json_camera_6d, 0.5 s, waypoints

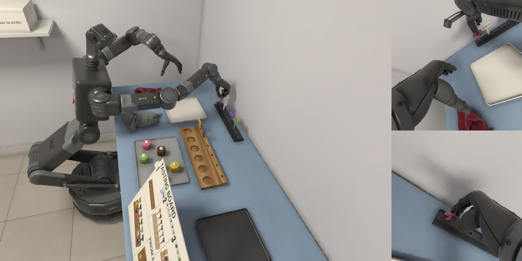R 160 -220 1579, -7 75 66, 96 -12 24, 6, tips 15 35 124, 24 57 126, 6 55 126, -10 40 66, -22 39 59. L -149 -350 1526, -7 75 66, -91 21 -35, 96, tips 15 12 123, 21 -106 124, 4 -106 125, -13 -107 122, -28 -104 102. Base. Camera 1770, 7 -75 -66
{"right": {"position": [0.160, -0.220, 1.579], "rotation": [-0.259, -0.650, 0.714, 0.963, -0.118, 0.242], "gripper": 0.006, "thumb": [0.015, 0.035, 0.124], "index": [0.024, 0.057, 0.126], "middle": [0.006, 0.055, 0.126], "ring": [-0.010, 0.040, 0.066], "little": [-0.022, 0.039, 0.059]}, "left": {"position": [-0.149, -0.350, 1.526], "rotation": [0.398, 0.625, -0.672, -0.914, 0.212, -0.345], "gripper": 0.096, "thumb": [0.015, 0.012, 0.123], "index": [0.021, -0.106, 0.124], "middle": [0.004, -0.106, 0.125], "ring": [-0.013, -0.107, 0.122], "little": [-0.028, -0.104, 0.102]}, "base": [0.000, 0.000, 0.000]}

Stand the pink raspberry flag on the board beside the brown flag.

{"right": {"position": [0.160, -0.220, 1.579], "rotation": [-0.259, -0.650, 0.714, 0.963, -0.118, 0.242], "gripper": 0.000, "thumb": [0.016, 0.051, 0.120], "index": [0.023, 0.046, 0.123], "middle": [0.006, 0.045, 0.122], "ring": [-0.010, 0.040, 0.063], "little": [-0.021, 0.039, 0.057]}, "left": {"position": [-0.149, -0.350, 1.526], "rotation": [0.398, 0.625, -0.672, -0.914, 0.212, -0.345], "gripper": 0.096, "thumb": [0.015, 0.012, 0.123], "index": [0.021, -0.106, 0.124], "middle": [0.004, -0.106, 0.125], "ring": [-0.013, -0.107, 0.122], "little": [-0.028, -0.104, 0.102]}, "base": [0.000, 0.000, 0.000]}
